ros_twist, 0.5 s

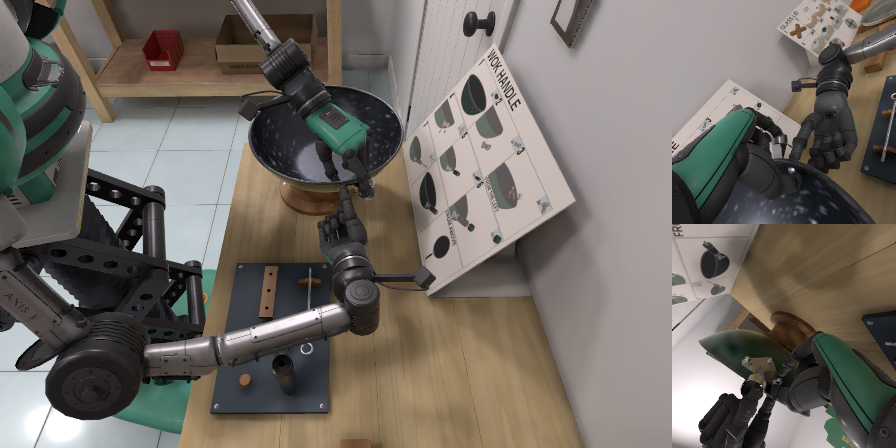R 488 -154 132, 9 90 43, 9 42 -90, 5, tips 15 32 125, 16 61 125, 6 44 74, -10 40 66, -21 39 59. L 499 -154 154, 14 -24 -96, -50 82 -28, 31, tips 15 -16 124, 16 -78 125, 6 -45 63, -10 -43 56, -22 -42 51. Base. Camera 341 -603 646, 17 60 -78, 96 -29 -1

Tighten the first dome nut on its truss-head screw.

right_twist: {linear: {x: 0.002, y: 0.001, z: 0.003}, angular: {x: 0.00, y: 0.00, z: 0.00}}
right_gripper: {position: 0.005}
right_thumb: {thumb_x: 0.000, thumb_y: 0.000, thumb_z: 0.000}
right_index: {index_x: 0.000, index_y: 0.000, index_z: 0.000}
right_middle: {middle_x: 0.000, middle_y: 0.000, middle_z: 0.000}
right_ring: {ring_x: 0.000, ring_y: 0.000, ring_z: 0.000}
right_little: {little_x: 0.000, little_y: 0.000, little_z: 0.000}
left_twist: {linear: {x: 0.000, y: 0.000, z: 0.000}, angular: {x: 0.00, y: 0.00, z: 0.00}}
left_gripper: {position: 0.016}
left_thumb: {thumb_x: 0.000, thumb_y: 0.000, thumb_z: 0.000}
left_index: {index_x: 0.000, index_y: 0.000, index_z: 0.000}
left_middle: {middle_x: 0.000, middle_y: 0.000, middle_z: 0.000}
left_ring: {ring_x: 0.000, ring_y: 0.000, ring_z: 0.000}
left_little: {little_x: 0.000, little_y: 0.000, little_z: 0.000}
cmd_vel: {linear: {x: 0.000, y: 0.000}, angular: {z: 0.000}}
